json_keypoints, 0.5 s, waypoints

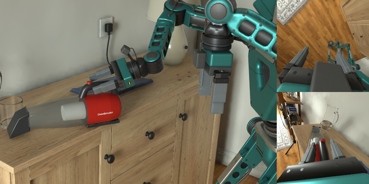R 635 -82 145, 94 6 -34, 21 -88 42, 48. L 389 413 296, 0 0 -100, 0 -100 0, 94. Camera 687 1356 696, -13 -92 -37, -99 12 4
{"right": {"points": [522.4, -88.8, 185.8, 628.0, -51.7, 130.9, 642.1, -111.6, 159.4]}, "left": {"points": [389.2, 412.9, 416.3, 389.2, 355.9, 296.3, 389.1, 469.9, 296.4]}}

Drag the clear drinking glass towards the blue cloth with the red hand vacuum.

{"right": {"points": [532.1, -95.1, 207.8, 624.8, -53.6, 135.5, 643.0, -115.9, 154.7]}, "left": {"points": [389.1, 412.4, 416.3, 389.1, 355.4, 296.3, 389.1, 469.4, 296.3]}}
